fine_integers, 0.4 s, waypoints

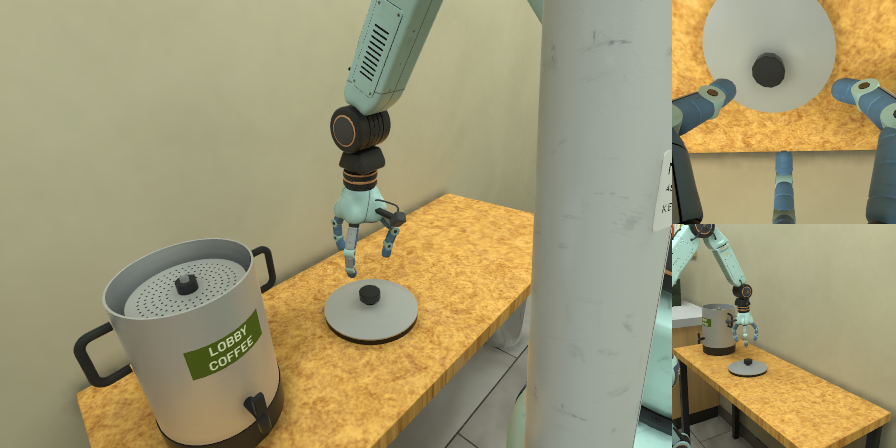R 403 135 153, 9 3 -100, 19 98 5, 88, tips 0 -52 146, 45 26 147, -45 26 146. Base. Camera -166 373 521, 85 -29 -43, -36 -93 -9
40311,13545,15286,2887,30441,633,8820,0,-5235,14645,4526,2582,14665,-4483,2604,14639,0,0,0

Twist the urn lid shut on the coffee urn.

41031,11573,9312,2888,31208,-9,8877,0,-5252,14628,4571,2667,14608,-4540,2563,14610,-55,32,0
